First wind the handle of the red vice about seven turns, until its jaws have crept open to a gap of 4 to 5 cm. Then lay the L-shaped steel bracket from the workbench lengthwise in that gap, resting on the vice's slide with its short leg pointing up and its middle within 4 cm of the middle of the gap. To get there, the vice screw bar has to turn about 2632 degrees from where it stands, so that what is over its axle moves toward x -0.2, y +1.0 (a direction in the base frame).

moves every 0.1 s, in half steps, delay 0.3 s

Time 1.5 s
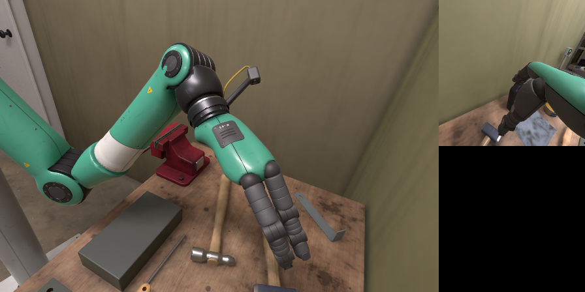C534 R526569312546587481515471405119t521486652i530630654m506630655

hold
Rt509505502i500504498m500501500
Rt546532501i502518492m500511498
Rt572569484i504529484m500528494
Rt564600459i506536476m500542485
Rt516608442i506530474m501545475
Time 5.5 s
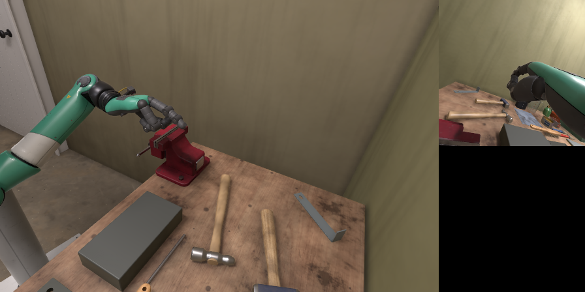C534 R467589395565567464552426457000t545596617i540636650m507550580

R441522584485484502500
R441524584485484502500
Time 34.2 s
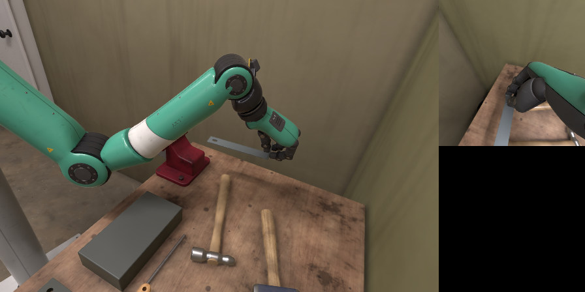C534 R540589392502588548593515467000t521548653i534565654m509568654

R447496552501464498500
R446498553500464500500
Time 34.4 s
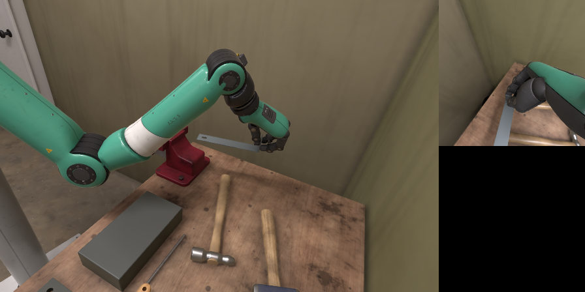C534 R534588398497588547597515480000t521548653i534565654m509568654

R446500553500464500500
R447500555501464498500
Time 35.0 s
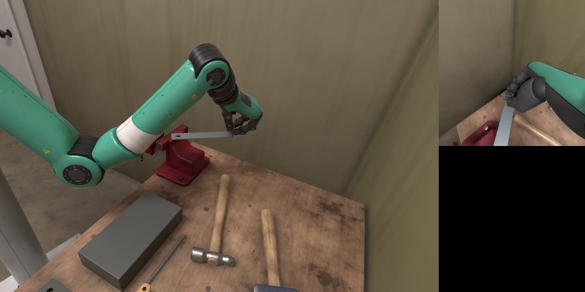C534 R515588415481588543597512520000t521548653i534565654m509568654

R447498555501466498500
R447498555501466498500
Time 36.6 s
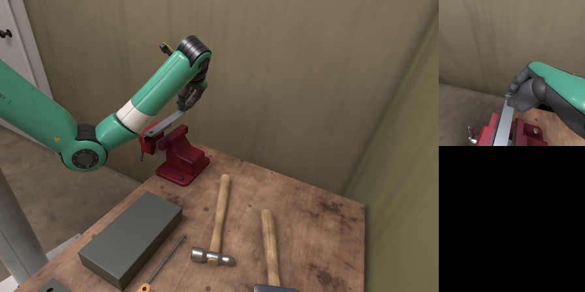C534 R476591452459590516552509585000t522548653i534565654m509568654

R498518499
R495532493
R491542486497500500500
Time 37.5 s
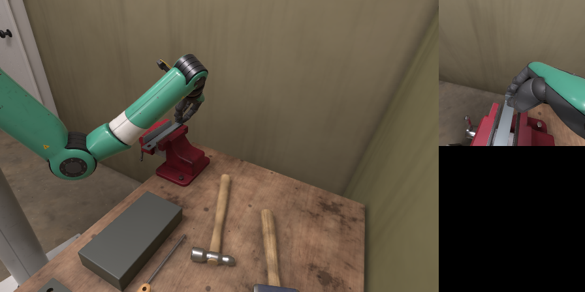C534 R473605447459590515551509585000t522548653i534565654m509568654

R498516499
R500512500
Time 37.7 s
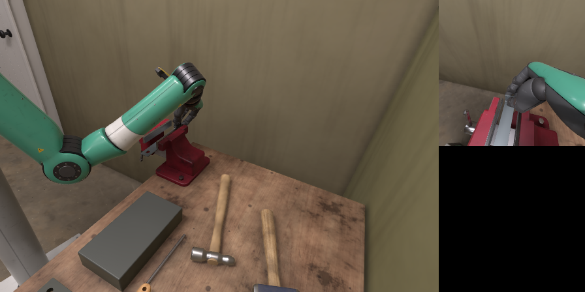C534 R473609446459590515551509585000t522548653i534565654m509568654

hold
hold
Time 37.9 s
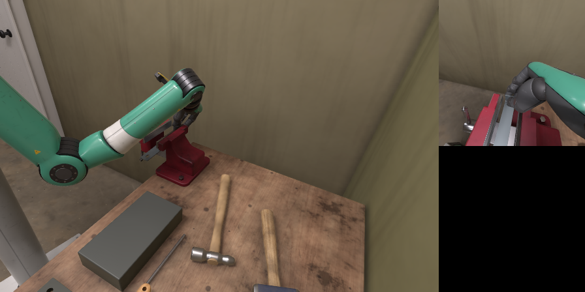C534 R473612446459590515551509585000t522548653i534565654m509568654

hold
Rt503513496i498494498m499495498
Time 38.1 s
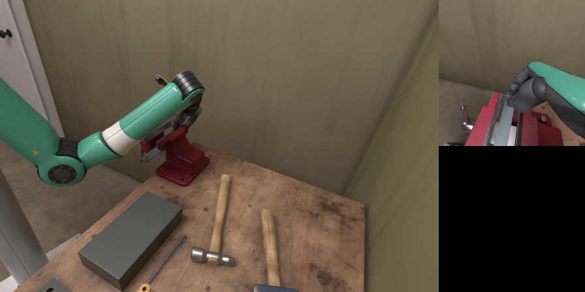C534 R473613446459590515551509585000t522548653i534565654m509568654

R500498500t501500500i500499500m500499500
Rt500499500i500501500m500501500
R500498500t500499500i500502500m500502500
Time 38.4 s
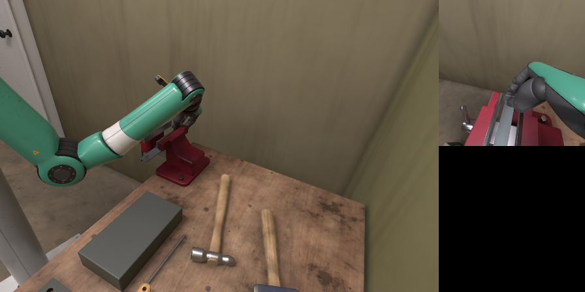C534 R473613446459590515552509585000t522548653i534565655m509568654

R501494498t500499500i500503500m500503500
R501486498t500498500i500503500m500503500
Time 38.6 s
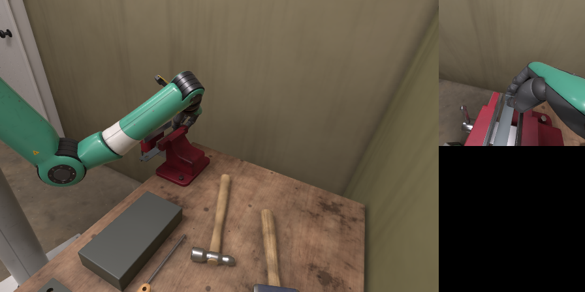C534 R473612446459590515552509585000t522547653i534565655m509568654

R500476500501498498500t500491499i500512500m500508500
R500466500t500486499i499513500m500513500
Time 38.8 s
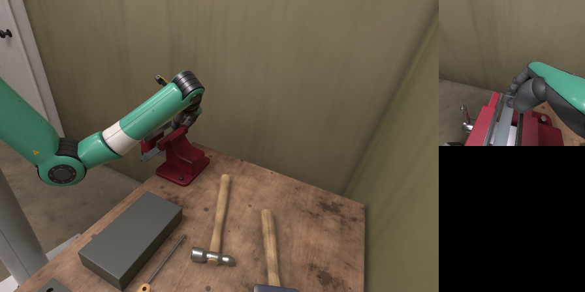C534 R473612446459590515551510585002t522546654i534567655m509569654

R498454499504500498500t500483500i499516500m500516500
R495440496507500495500t500482500i499515499m500517500
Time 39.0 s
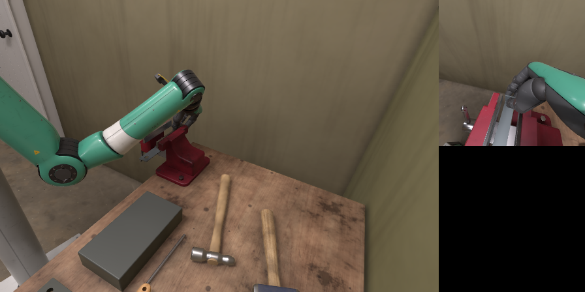C534 R473610446459590515551509585005t522545654i534569655m509571654

R488428490508500491500t500484501i500517500m500517501
R479420484510500488500i500513500m500511500
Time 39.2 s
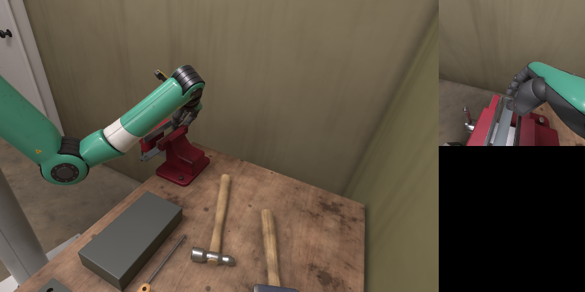C534 R473606446460590515551508586023t522536653i534578655m509580654

R470412477514500483500
R465412470516500482500
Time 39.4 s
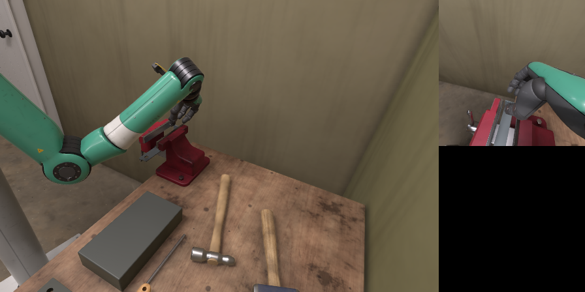C534 R472599445463591518551504586043t522526653i533588654m509590654

R468426472514500483500
R476446482510498488500
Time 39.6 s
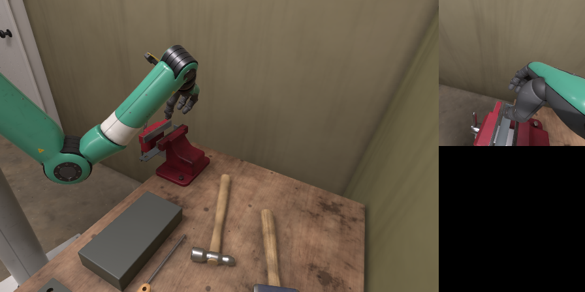C534 R470589443468592522552497586058t522518654i534597655m509598654

R488472490
hold
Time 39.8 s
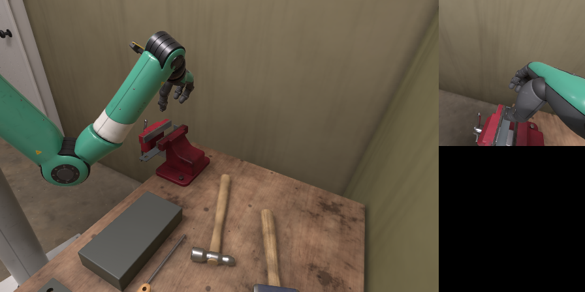C534 R466580440476593528551488585060t522517654i534598655m509598654

R500500500502500501500
hold
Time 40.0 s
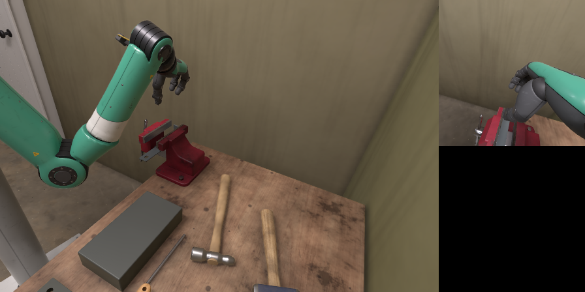C534 R464575439479593531550483585061t522517654i534598655m509598654

hold
hold
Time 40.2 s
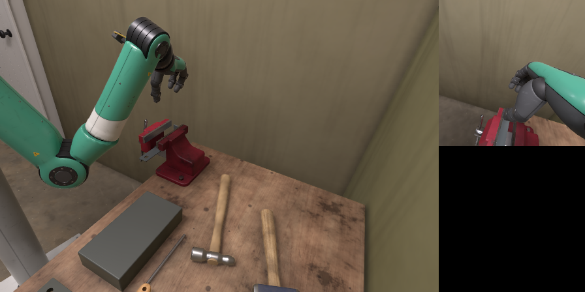C534 R464575438479593531550483585061t522517654i534598655m509598654

hold
hold
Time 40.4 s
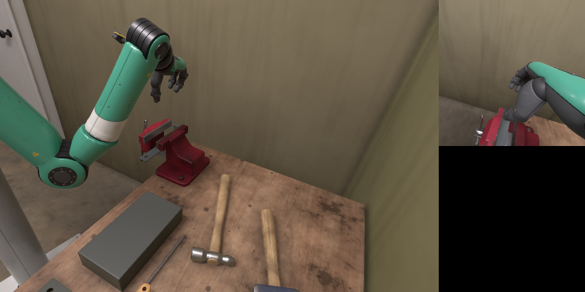C534 R464575438479592532550482585061t522517654i534598655m509598654

hold
hold
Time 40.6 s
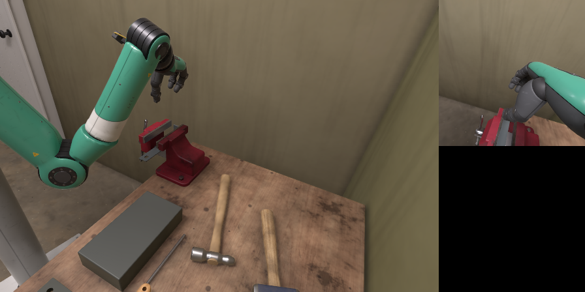C534 R464575438479592532550482585061t522517654i534598655m509598654

hold
hold
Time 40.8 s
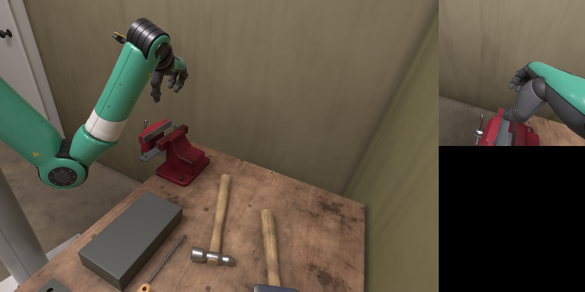C534 R464575438479592532550482585061t522517654i534598655m509598654

hold
hold
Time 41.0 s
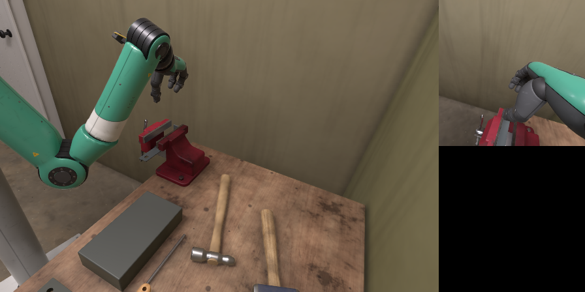C534 R464575438479592532550482585061t522517654i534598655m509598654

done
